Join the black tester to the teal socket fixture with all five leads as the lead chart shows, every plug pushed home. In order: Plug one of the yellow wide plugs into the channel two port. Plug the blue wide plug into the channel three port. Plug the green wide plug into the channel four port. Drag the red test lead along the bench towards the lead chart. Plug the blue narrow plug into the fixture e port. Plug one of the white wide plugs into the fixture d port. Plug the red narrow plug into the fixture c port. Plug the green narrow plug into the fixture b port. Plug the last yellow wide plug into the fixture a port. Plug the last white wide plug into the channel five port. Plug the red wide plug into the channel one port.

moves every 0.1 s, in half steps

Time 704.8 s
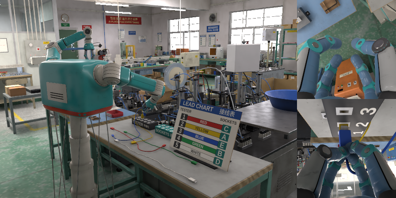C512 R490626738453575546414450494000t500499620i506500623m500508622r491500621e509563644 L382526772500600500581500442024t500519623i519500623m500481623r481500623e320505754

R521498473500508500500 L491496499 B500504522
R523496472500508500500 L493496500 B500504521
R523496472500508500500 B500505520
R522496474500506500500 L499498502 B500506518
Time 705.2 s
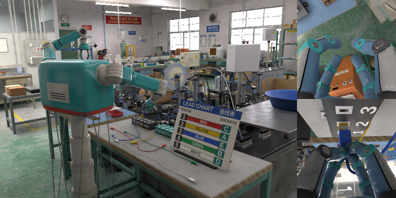C512 R490626738453575546414450494000t500499620i506500623m500508622r491500621e514563644 L373526771500600500585500447024t500519623i519500623m500481623r481500623e313505749

R522498476500506500500 L502498501 B500507515
R518496478500506500500 L504496501500502500500 B500508512
R514496480500506500500 L507496501 B501509509
R510496485 L508496499501502498500 B501509506
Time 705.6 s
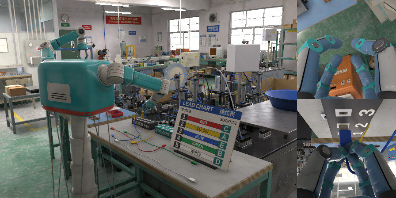C512 R491626736453575547414450495000t500499620i506500623m500508622r491500621e518562643 L370526770501600500586499449024t500519623i519500623m500481623r481500623e310505746

R509498489500504500500 L510498501500504500500
R508496488 L510498501500504500500
R505498491 L509498502
R504498495
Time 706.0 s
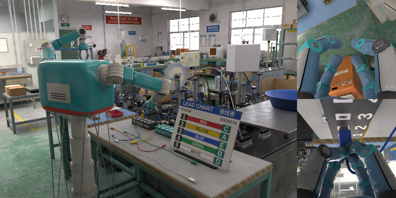C512 R492626735454575547414450496000t500499620i506500623m500508622r491500621e519562641 L372526771501600500585499447024t500519623i519500623m500481623r481500623e312505746

L501496498
R500496497
R500496497500502500500
hold
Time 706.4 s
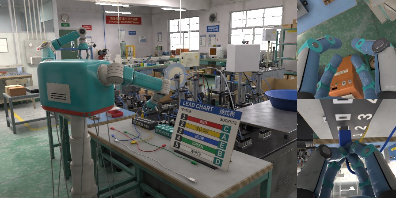C512 R492626734454575547414450497000t500499620i506500623m500508622r491500621e519562641 L372526771501600500585499447024t500519623i519500623m500481623r481500623e312505746

hold
R498498499500498500500 B500500500
R500506503497488500500
R499510504497478500500
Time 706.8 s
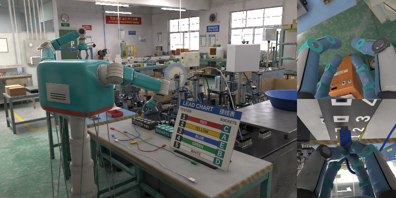C512 R492627734451576544414449492000t500499620i506500623m500508622r491500621e518563642 L371526769501600500585499447024t500519623i519500623m500481623r481500623e311505745

R501514508497474500500
R502516507496478502500
R500508500499488502500
R498504496 L498496496
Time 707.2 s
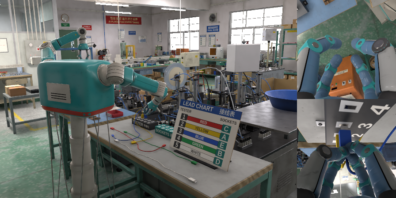C512 R492630736446576536416448482000t500499620i506500623m500508622r491500621e512566649 L372526771501600500585499447024t500519623i519500623m500481623r481500623e312505746

R498504496
R498504499
hold
hold
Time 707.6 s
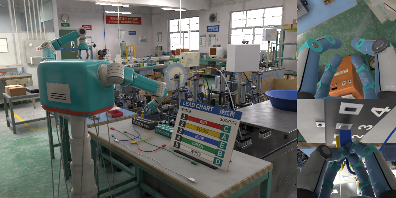C512 R492631736446576536416448482000t500499620i506500623m500508622r491500621e512566649 L372526771501600500585499447024t500519623i519500623m500481623r481500623e312505746

hold
R498506499500498500500
R500512500502496501500
R500516497
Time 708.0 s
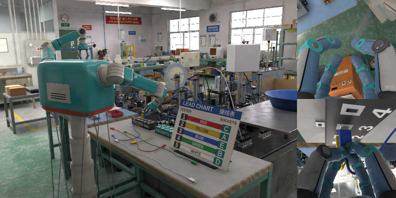C512 R493632736444575536417448480000t500499620i506500623m500508622r491500621e511567650 L372526770501600500585499447024t500519623i519500623m500481623r481500623e312505746

R500520497
R500522497
R498524496
R498516496
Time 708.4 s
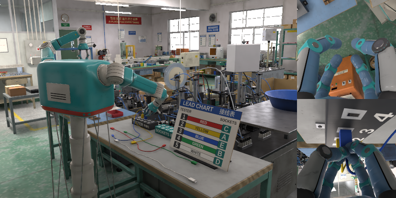C512 R493633736444574536417448479000t500499620i506500623m500508622r491500621e509568650 L372526770501600500585499447024t500519623i519500623m500481623r481500623e312505746

R500512494
R498504496
R498496496
hold
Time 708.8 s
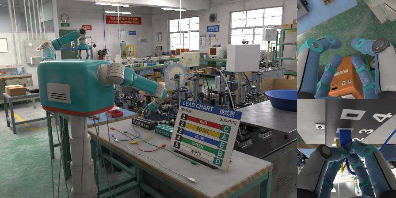C512 R493633736444575536417448480000t500499620i506500623m500508622r491500621e510568650 L372526771501600500585499447024t500519623i519500623m500481623r481500623e312505746

Rt500518486i467500470m500470474r530500475
R498496499t500518485i466500468m500469473r531500473
R498496499500498500500t500519483i464500465m500468470r532500471
Rt500518486i466500470m500470474r530500475
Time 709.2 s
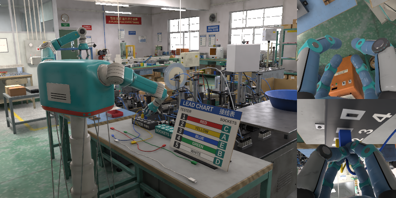C512 R493633736444575535417448479000t500499620i506500623m500508622r491500621e510568650 L372526771501600500585499447024t500519623i519500623m500481623r481500623e312505746

Rt500514489i471500476m500474480r525500481
Rt500515489i470500475m500473479r527500480
Rt500508493i478500483m500481486r519500486
Rt500494500i497500495m500497496r504500496
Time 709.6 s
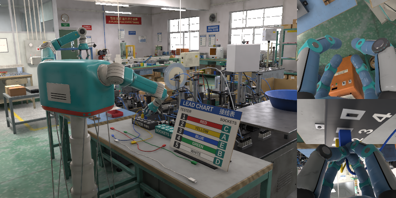C512 R493633736444575535417448479000t500498620i507500623m500508622r491500621e510568650 L372526771501600500585499447024t500519623i519500623m500481623r481500623e312505746

Rt500484503i511500500m500509501r492500501
Rt500484504i512500501m500511502r490500502
Rt500486504i510500501m500512503r489500502
Rt500494501m500507502r493500502
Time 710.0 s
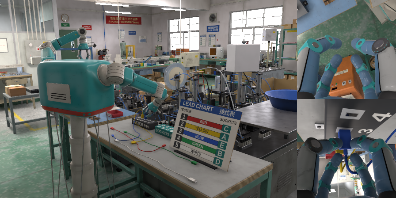C512 R492633736444575535417448479023t500482623i517500623m500518623r481500623e510568650 L372526771501600500585499447024t500519623i519500623m500481623r481500623e312505746

Rt500498500m500502500r498500500
Rr501500500
Rm500499500r501500500
hold
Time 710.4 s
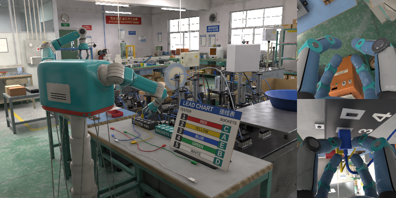C512 R493633736444575535417448479025t500481623i519500623m500519623r481500623e510568650 L372526771501600500585499447024t500519623i519500623m500481623r481500623e312505746

hold
R500494497
R505478494
R509458489
